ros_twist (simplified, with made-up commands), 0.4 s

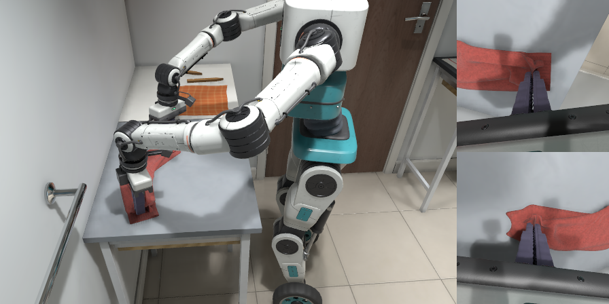R 497 122 817, 7 8 -99, 43 90 10, 2. L 490 425 818, 9 -5 -100, -62 78 -9, 3. Base. Camera 125 1096 1564, 13 -79 -60, -99 -16 0

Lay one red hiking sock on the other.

right_twist: {linear: {x: -0.060, y: -0.006, z: 0.000}, angular: {x: -0.08, y: 0.04, z: 0.40}}
right_gripper: {position: 0.000}
left_twist: {linear: {x: -0.179, y: -0.019, z: -0.001}, angular: {x: 0.01, y: 0.06, z: 0.38}}
left_gripper: {position: 0.002}
cmd_vel: {linear: {x: 0.000, y: 0.000}, angular: {z: 0.000}}
